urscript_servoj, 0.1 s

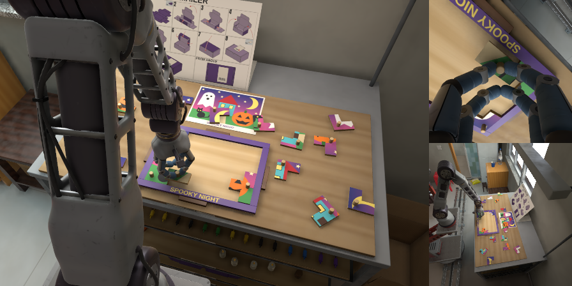R joints -7 22 138 0 20 -122, 607 47 950, 1 0 -100, -64 76 -1, 7, tips 19 -11 146, 18 12 146, -18 6 144, -18 -6 144. Torso joints 480. Base. Camera 156 -192 1677, 60 17 -78, 26 -97 -1
servoj([-0.1293, 0.3767, 2.4078, -0.0046, 0.3478, -2.1372])
rq_move(241)
set_thumb([0.019, -0.011, 0.146])
set_index([0.018, 0.012, 0.146])
set_middle([-0.018, 0.006, 0.144])
set_ring([-0.018, -0.006, 0.144])
set_torso([0.480])
set_base([0.000, 0.000, 0.0000])

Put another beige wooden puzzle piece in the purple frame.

servoj([-0.1248, 0.3798, 2.4084, -0.0046, 0.3545, -2.1535])
rq_move(255)
set_thumb([0.019, -0.003, 0.143])
set_index([0.018, -0.001, 0.141])
set_middle([-0.018, -0.001, 0.141])
set_ring([-0.018, 0.001, 0.141])
